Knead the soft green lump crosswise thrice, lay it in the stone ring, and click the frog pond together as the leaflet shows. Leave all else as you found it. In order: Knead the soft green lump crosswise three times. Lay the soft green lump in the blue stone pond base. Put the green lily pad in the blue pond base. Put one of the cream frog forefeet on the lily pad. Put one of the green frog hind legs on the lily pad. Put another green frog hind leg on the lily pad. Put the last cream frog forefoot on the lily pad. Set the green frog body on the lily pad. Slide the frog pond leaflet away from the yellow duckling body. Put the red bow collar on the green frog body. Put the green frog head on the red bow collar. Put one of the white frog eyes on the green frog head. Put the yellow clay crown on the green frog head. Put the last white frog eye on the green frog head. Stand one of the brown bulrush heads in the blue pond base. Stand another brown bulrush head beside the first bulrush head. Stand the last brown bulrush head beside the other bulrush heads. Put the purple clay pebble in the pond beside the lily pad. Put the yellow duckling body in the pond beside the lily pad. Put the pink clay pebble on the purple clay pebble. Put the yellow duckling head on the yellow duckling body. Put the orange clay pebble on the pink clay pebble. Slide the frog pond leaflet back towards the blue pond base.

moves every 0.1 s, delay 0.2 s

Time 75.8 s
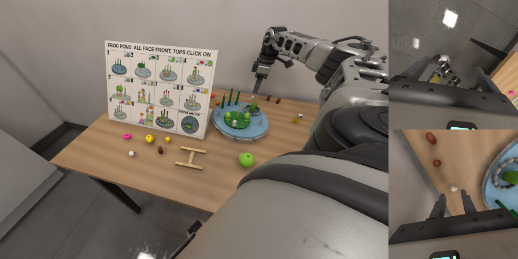C547 R576590402499600500457500410036e586533331 L388573249500600500511500599110e386526177 E460547

R500500500
R500502500500500499494
R501507500
R501513500500499499500
R501517499
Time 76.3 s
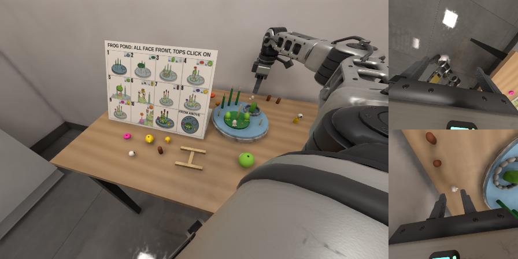C547 R576590402500600500457500410030e586533331 L388573249500600500511500599110e386526177 E460547

R500518499
R500516500
R500513500
R500509500
R500505500
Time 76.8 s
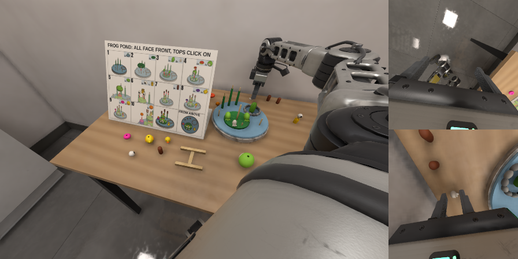C547 R577599402501600500458501409030e585536331 L388573249500600500511500599110e386526177 E460547

hold
hold
R500500500500500500477
hold
R500500500
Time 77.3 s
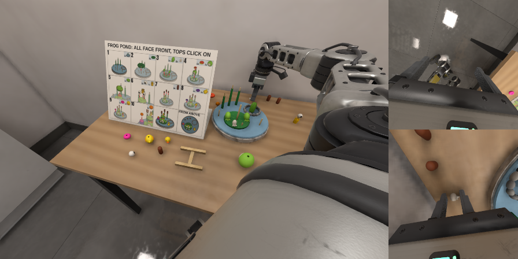C547 R577601402501600500458501409025e585536331 L388573249500600500511500599110e386526177 E460547

hold
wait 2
R500490500
R499478499500499500500
R497468494500496500500
R494465488500492500500
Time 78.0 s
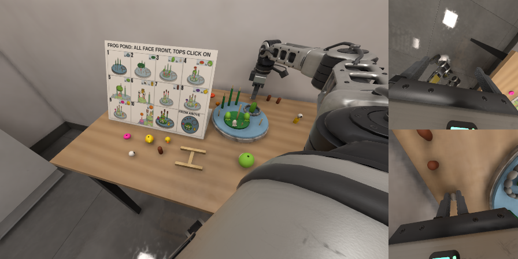C547 R576597402501600500459501409015e586535331 L388573249500600500511500599110e386526177 E460547

R488471477500485500500
R483479467499478500500
R481484463499475501500
R480486462499475501500
R480487462499475500500
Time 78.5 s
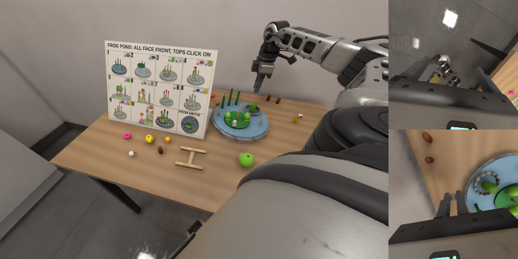C547 R570582388501600501489501401015e597531321 L388573249500600500511500599110e386526177 E460547

R480488462499475500500e514500484
R480489462499475501500e513502485
R480490461499474501500e511501486
R480491462499474500500e509500488
R480493462499475500500e506501491
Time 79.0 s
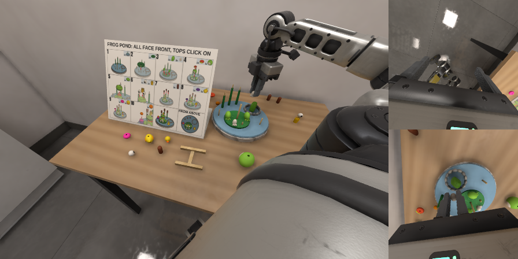C547 R559575368500600502536502407015e604530312 L388572249500600500511500599110e386526177 E460547

R479498462499475500500
R481504463499476500500
R486518474499482500500
R492529486499490501500
R497528494
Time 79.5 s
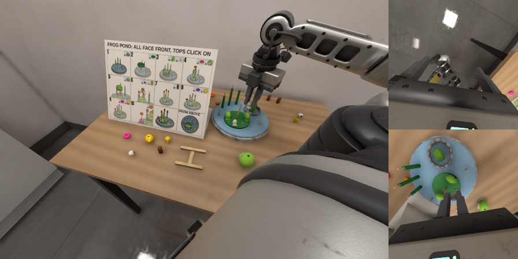C547 R549576349500600502572501430015e607530307 L388572249500600500511500599110e386526177 E460547

R499520498
R500510500500500500500
hold
R500501500
hold
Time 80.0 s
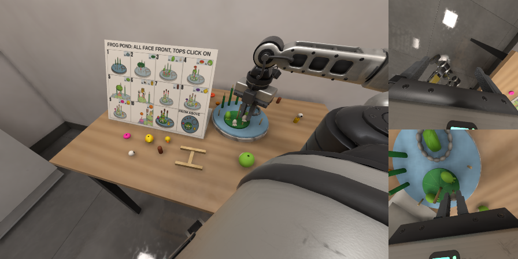C547 R548586347500600501574501433015e608529306 L388572249500600500511500599110e386526177 E460547

hold
R499502500
R499504500
R499505500
R500505500
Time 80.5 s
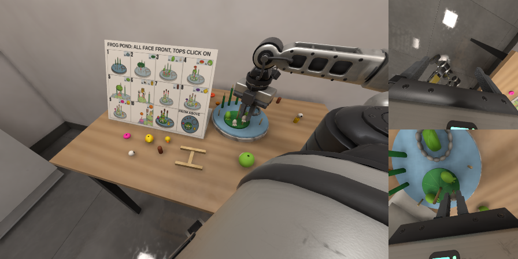C547 R548587347500600501574501433015e608529307 L388572249500600500511500599110e386526177 E460547

R500505500
R500505500
R500505500
R500505500
R500505500
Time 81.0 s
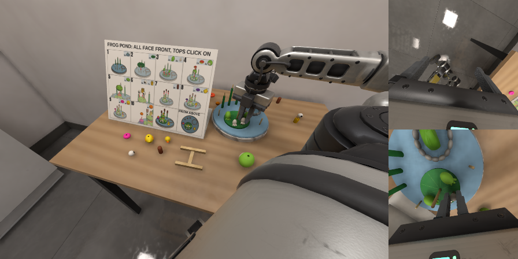C547 R548589347500600501574501433015e608529307 L388572249500600500511500599110e386526177 E460547

R500507501
R499507501500500500500
R499504500
R499503500
hold
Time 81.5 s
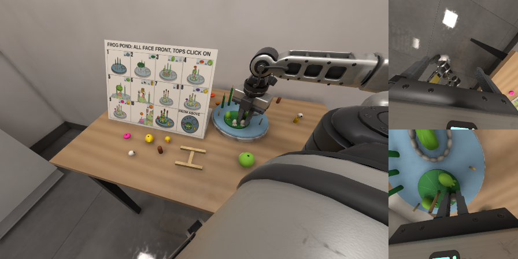C547 R548592347500600501574500433015e607529307 L388572249500600500511500599110e386526177 E460547

R499501500
R499500500
hold
hold
R499501500
R499503500
R499505500
R499506500
R499507500
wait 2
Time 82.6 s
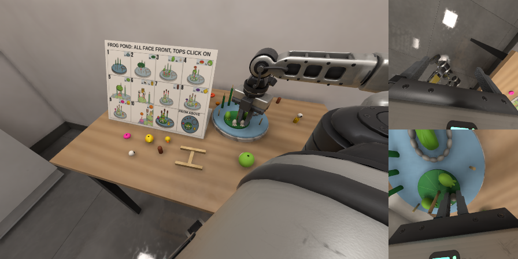C547 R548592348500600501574500433015e607529308 L388572249500600500511500599110e386526177 E460547

R500503500
R501499500
R501498500
hold
hold
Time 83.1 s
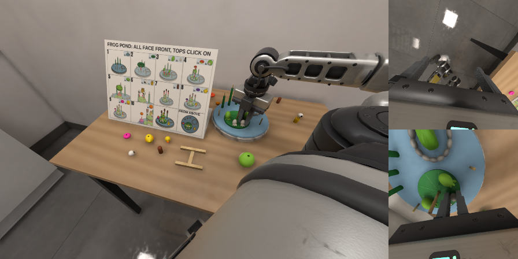C547 R548591347500600501574500433015e608529307 L388572249500600500511500599110e386526177 E460547

hold
R500501500
R500502500
R500503500
R500504500
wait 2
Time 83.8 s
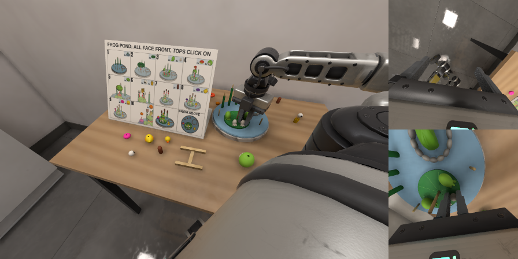C547 R548592347500600501574501433015e608529307 L388572249500600500511500599110e386526177 E460547

hold
R500501500
R500500500
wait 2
R500497500
R500494500
R500493500e501503500
R500493500e500504500
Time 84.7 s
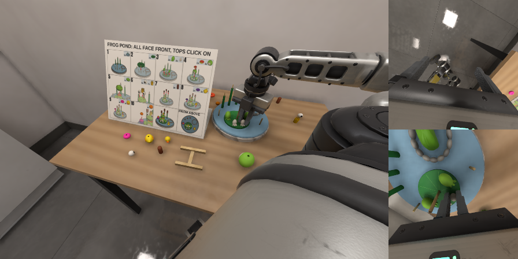C547 R548590347500600501574500433015e608529307 L388572249500600500511500599110e386526177 E460547

R500494500
R500496500
hold
hold
hold
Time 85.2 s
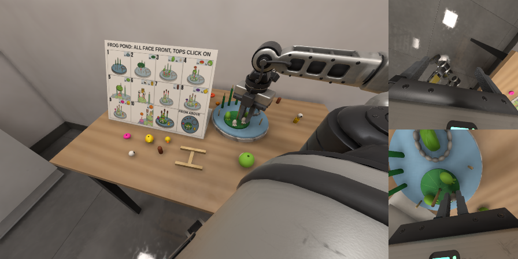C547 R548588347500600501574500433015e608530307 L388572249500600500511500599110e386526177 E460547

R500501500
R500503500
R500505500
R500506500
R499506500
R500505500
R500505500
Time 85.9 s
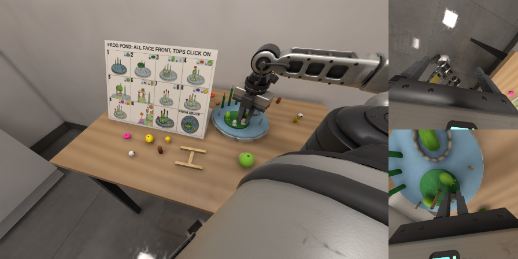C547 R548590347500600501574500433015e608530307 L388572249500600500511500599110e386526177 E460547

R500506500
R500505500
hold
R500502500
R500501500
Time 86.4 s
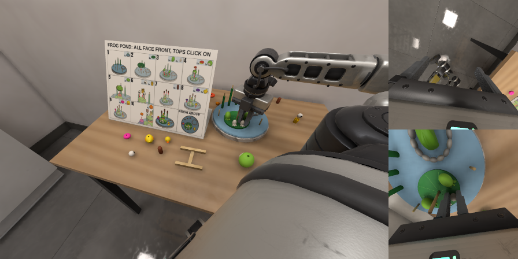C547 R548592347500600501574500433015e608530307 L388572249500600500511500599110e386526177 E460547

R500500500
hold
hold
R500500500500500500514
R500500500500500500506
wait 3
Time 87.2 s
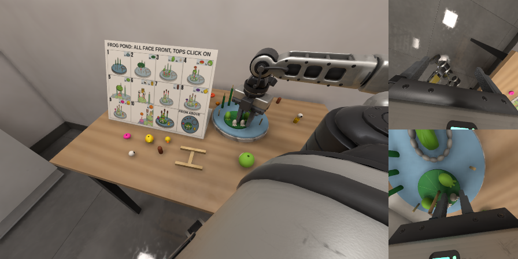C547 R548592347500600501574500433021e608530307 L388572249500600500511500599110e386526177 E460547

hold
R500500500500508500500
R499500500499516500500
R499500500499519500500
R500500500500518500486
R500500500501511500500
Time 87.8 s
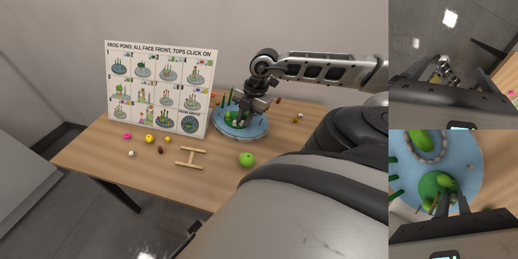C547 R548592347500600500563500422021e607530307 L388572249500600500511500599110e386526177 E460547

R500500500500504500500
hold
R500500500500500500500
hold
R500500500500498500500
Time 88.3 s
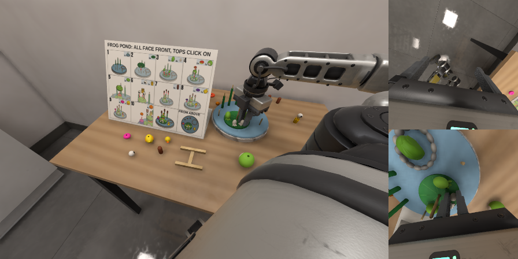C547 R548592347500600500551500414015e607530307 L388572249500600500511500599110e386526177 E460547

R500500500500489500500
R500499501500479500500
R499499501500470500500
R499500501500464500500
R499500501500462500500e501503501
R499500501500462500500
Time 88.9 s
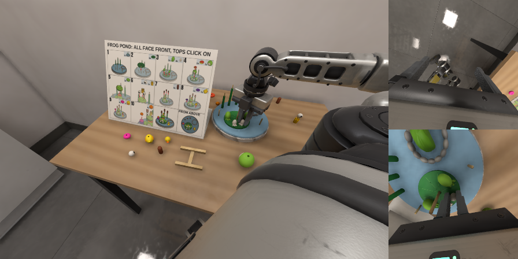C547 R548592347500600500578500438015e607529308 L388572249500600500511500599110e386526177 E460547

R499500501500468500500
R499500500500476500500
R500500500500487500500
hold
R500500500500499500500
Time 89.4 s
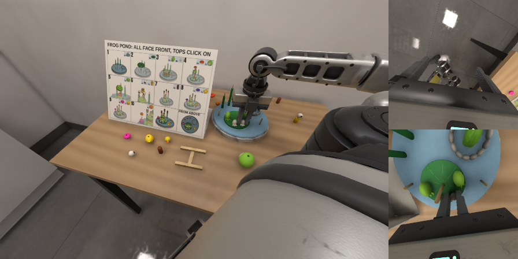C547 R547592347500600500600500491015e607530308 L388572249500600500511500599110e386526177 E460547

hold
hold
hold
R500502500500497500500
R500503500500495500500
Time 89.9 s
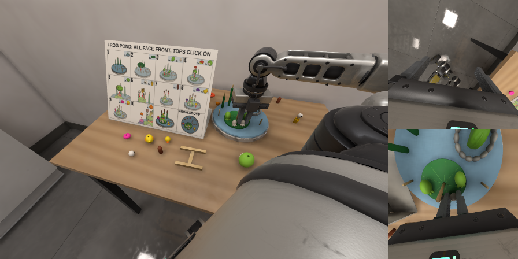C547 R547592347500600500600500492015e607530308 L388572249500600500511500599110e386526177 E460547

R500504501500496500500
R500503501
R500504501
hold
R500502501
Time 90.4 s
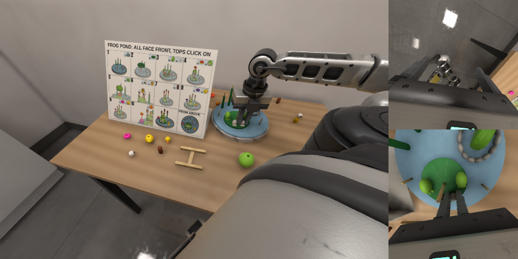C547 R547592348500600500600500498015e607530308 L388572249500600500511500599110e386526177 E460547

R500500501
R500499501
hold
hold
R499499501500500500514
R499499501500500500505
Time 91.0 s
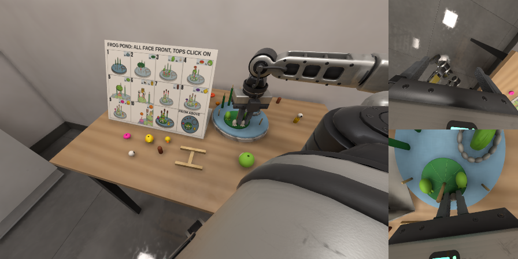C547 R547592347500600500600500498015e607530308 L388572249500600500511500599110e386526177 E460547

hold
hold
R500495499
R499485498
R489479493500501500500
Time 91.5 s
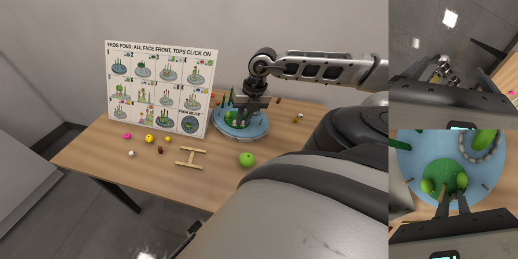C547 R547591348500600500600500498020e607530308 L388572249500600500511500599110e386526177 E460547

R475480485
R462488477500502500540
R452496472500503500540
R452502471500503500540
R459504475500502500516
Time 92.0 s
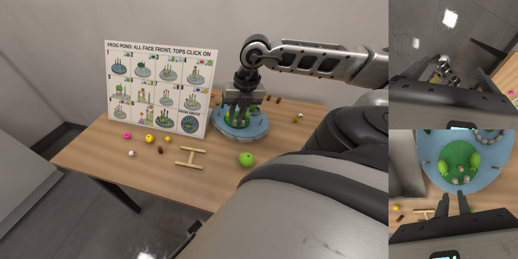C547 R532583338500600500600500495052e600530317 L388572249500600500511500599110e386526177 E460547

R468505480
R478506486500501500500
R487505492e488499509 Le501500500
hold
R499500500
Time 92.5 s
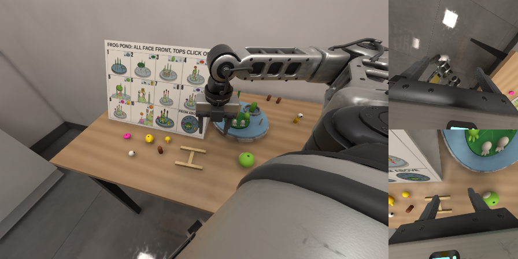C547 R516586329501600501600499492068e588532329 L388572249500600500511500599110e386526177 E460547

R500500500
hold
B496500495
B484500481
L501500500 B470501464
B461502453
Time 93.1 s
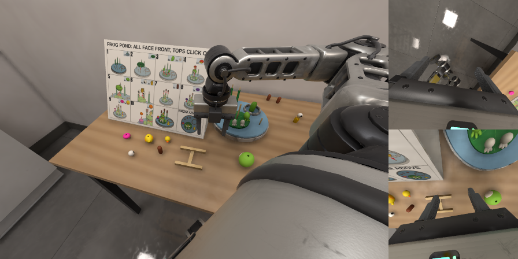C547 R516586328501600500600499492068e590531327 L388572249500600500511500599110e387526177 E461547

R502500499 L501499500 B461502453
B471501464
B486500483
R497500501 L498501500
hold
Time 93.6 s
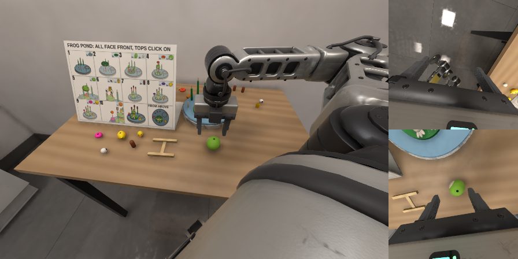C547 R516586329500600501600500492068e588532329 L388572249500600500510500599110e386526178 E460546

hold
R501500500
hold
hold
R501505499500501500493
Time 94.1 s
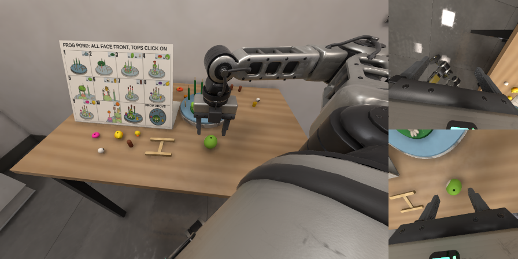C547 R516586328500600501600500492068e587532330 L388572249500600500511500599110e386526177 E460547

R501510499
R501515499500501501500
R501518499500502501500
R501518499
R500515500
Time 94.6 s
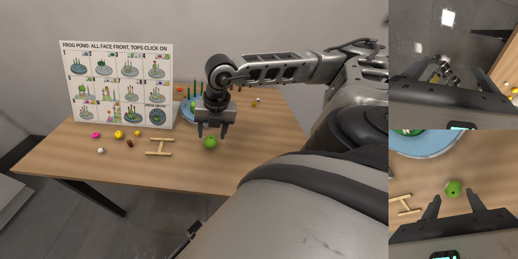C547 R516592328500600500600500490061e588533329 L388572249500600500511500599110e386526177 E460547

R500510500
R500507500
hold
hold
R500500500500500500475
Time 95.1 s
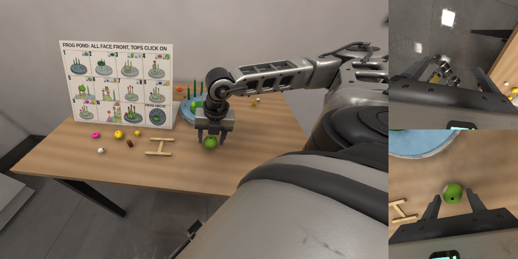C547 R516597328500600501599500490061e588534329 L388572249500600500511500599110e386526177 E460547

hold
hold
hold
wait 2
R500489500
R500478501500501500500
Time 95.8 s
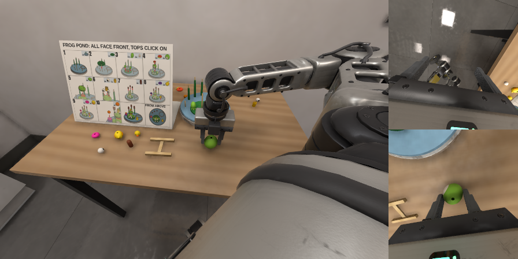C547 R516597328500600501599500490046e588534329 L388572249500600500511500599110e386526177 E460547

R499470503500507500500
R499468506499514499500
R498475510499524499500
R498485514500532500500
R498491516500536500500
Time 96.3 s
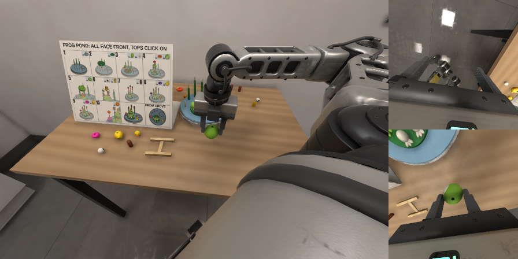C547 R516583331500600500595500469046e588531330 L388572249500600500511500599110e386526177 E460547

R498493516500537500500
R497493515501537500500
R498493515501536500500
R498493515500536500500e497495502 Le500501500
R498493516500537500500
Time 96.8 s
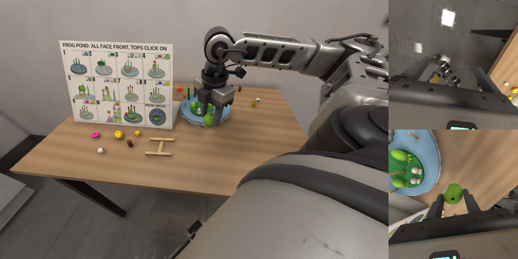C547 R515578339500600500553500415046e586531331 L388572249500600500511500599110e386526177 E460547

R498493516501537500500
R498493515501537500500
R498493515500537500500
R498493516500537500500
R498493516500537500500
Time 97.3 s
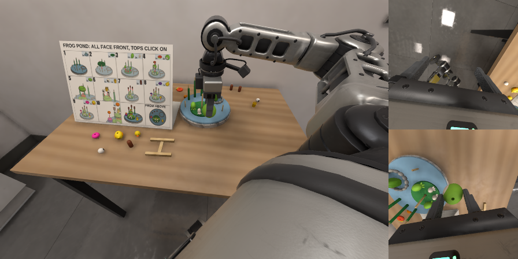C547 R514575348500600500486500401046e583530333 L388572249500600500511500599110e386526177 E460547

R498493515500536500500
R498493515500536500500
R498493516501537500500
R497493516501537499500e493494503
R498493515500537499500
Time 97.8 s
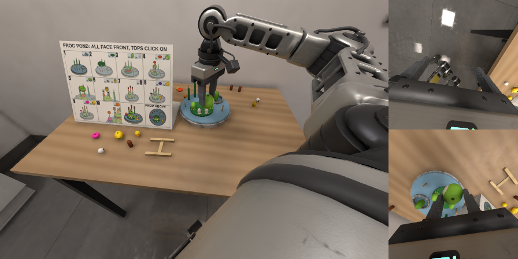C547 R513571356500600500425500434046e580530335 L388572249500600500511500599110e386526177 E460547

R498492515500537500500
R498493515500537500500
R498495516500537500500
R498496516501537500500
R498497515501537499500
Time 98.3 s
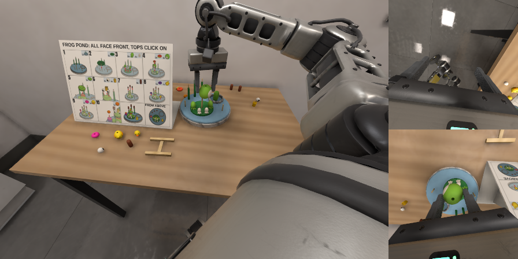C547 R511567365500600499400500498046e576527337 L388572249500600500510500599110e386526177 E460547

R498498515500536500500
R498500513500531500500
R499503511500525500500
R499507507500518500500
R500509504500511500500
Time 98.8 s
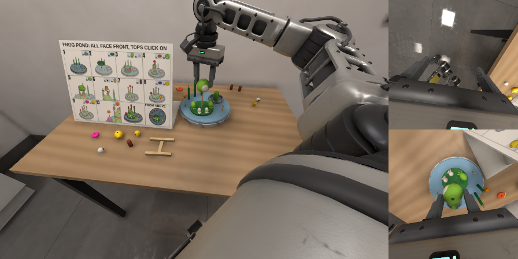C547 R510566372500600499417501556046e572527338 L388572249500600500511500599110e386526177 E460547

R500506502500505500500
hold
hold
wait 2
R500501500
R501503500501500500500
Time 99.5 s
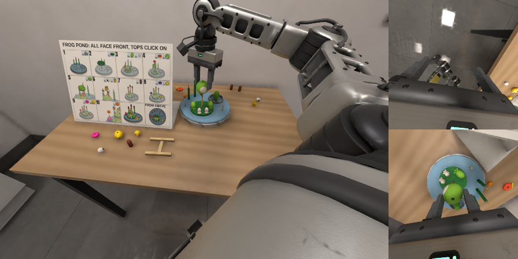C547 R510569373500600499424501565046e572528339 L388572249500600500511500599110e386526177 E460547

R501505500
R500505500
R500505500
R500506500
R500506500
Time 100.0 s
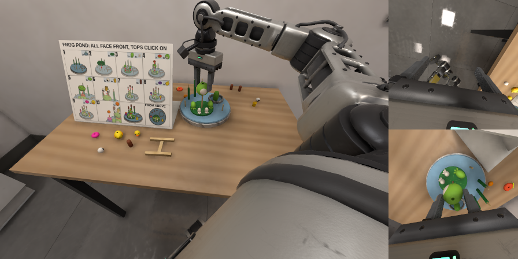C547 R511571373500600500424500565046e572528338 L388572249500600500511500599110e386526177 E460547

R500505500
R500504500
hold
hold
hold
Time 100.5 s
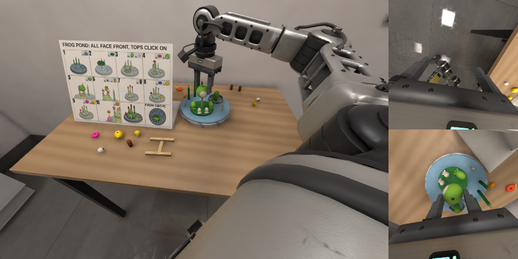C547 R511573373500600500424500565046e572529338 L388572249500600500511500599110e386526177 E460547

R500507500
R500514500
R500520500
R500522500e501503498
R500521500e501502500
R500517500
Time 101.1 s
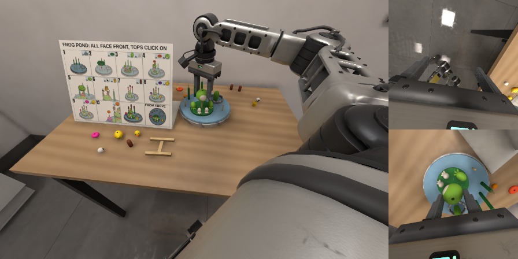C547 R510580373500600500424500565046e573531338 L388572249500600500511500599110e386526177 E460547

R500513500
R500509500
R500505500
hold
hold
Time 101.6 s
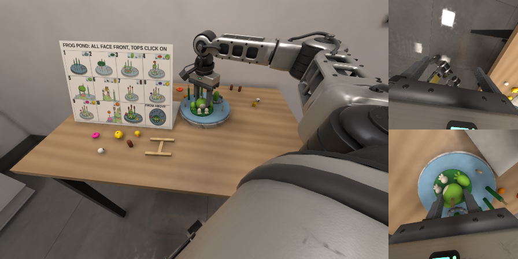C547 R510588373500600500424500565046e573532338 L388572249500600500511500599110e386526177 E460547

R500501500500500500514
R500501500500500500507
hold
hold
R500494500
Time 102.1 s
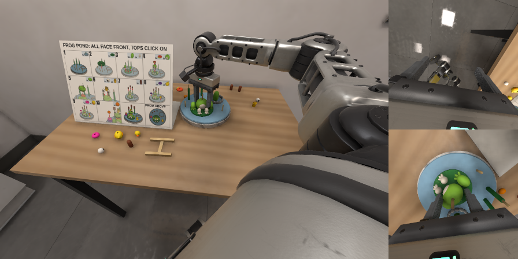C547 R510588373500600500424500565053e573532338 L388572249500600500511500599110e386526177 E460547

R500485500
R499474500500498502527
R497467500500494505500
R494467500501487510500
R490474499502479515500
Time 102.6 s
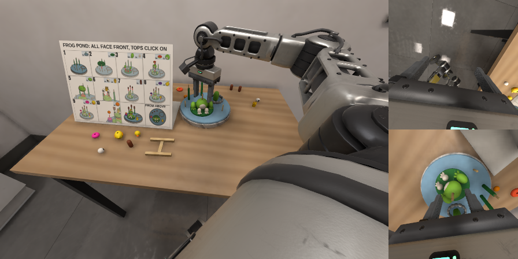C547 R510578373496600500421497561080e574530338 L388572249500600500511500599110e386526177 E460547

R488480499503475519500
R487485499505474521500
R487488499508474521500
R487490499511474522500
R487492500513475522500
